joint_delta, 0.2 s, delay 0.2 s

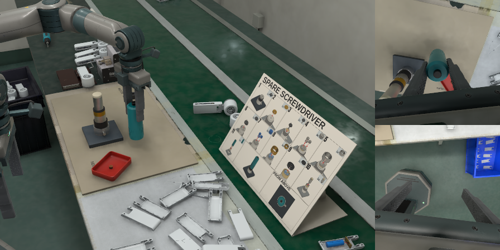R joints 101 64 -76 134 110 -103 73, 408 -310 236, 0 0 -100, 0 -100 0, 128. L joints 95 21 -93 74 95 -90 84, 711 112 138, 0 0 -100, 52 -86 -1, 47. Torso joints 596. Base. Camera 651 -1083 897, 16 81 -56, 98 -19 0

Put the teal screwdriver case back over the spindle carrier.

R497501499502497502500500 L553520513525539462613490 T503 B500500500
